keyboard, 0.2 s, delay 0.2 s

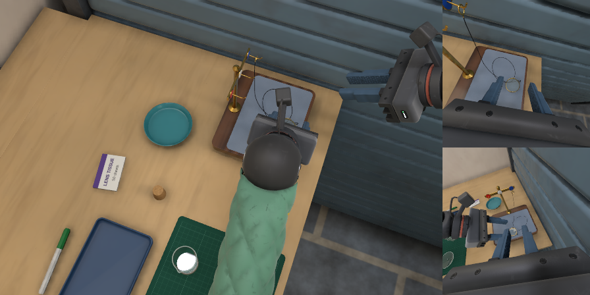R 215 604 371, -70 62 37, 47 0 88, 24. L 125 718 359, 26 69 67, 93 0 -37, 52. Camera 803, -1 92 39, 100 1 0

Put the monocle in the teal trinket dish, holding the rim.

L> d1 f10 w3
